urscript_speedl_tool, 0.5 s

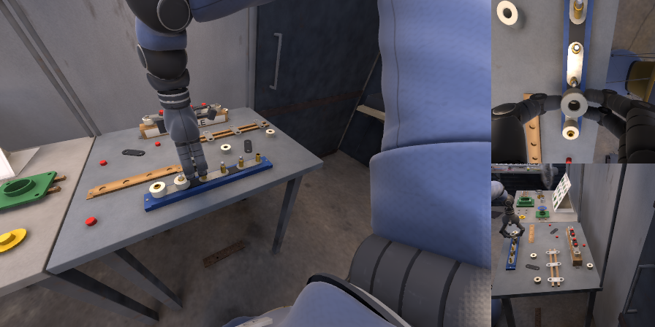R -148 302 346, -1 100 0, 44 1 -90, 30, tips 0 -27 158, 15 26 160, -15 24 160. Base. Camera 384, 0 64 77, 100 0 0

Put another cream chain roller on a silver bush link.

speedl(in_tool([0.040, -0.004, 0.027, -0.04, 0.05, 0.00]), a=5)
rq_move(230)
set_thumb([0.000, 0.000, 0.000])
set_index([0.000, 0.000, 0.000])
set_middle([0.000, 0.000, 0.000])
set_base([0.000, 0.000, 0.000])
